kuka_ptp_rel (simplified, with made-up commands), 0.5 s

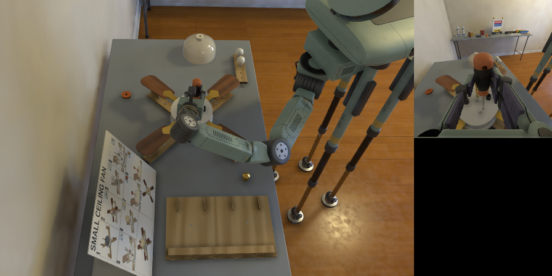R joints -43 80 52 73 34 108 63, 693 -55 1063, -49 -82 -30, -85 52 -2, 32. Torso joints 586. Base. Camera 1072 823 2042, -27 -54 -79, -92 39 5

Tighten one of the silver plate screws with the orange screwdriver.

PTP_REL {A1 0.27, A2 -0.74, A3 0.48, A4 -0.74, A5 0.36, A6 0.29, A7 0.53}
GRIP(20.7)
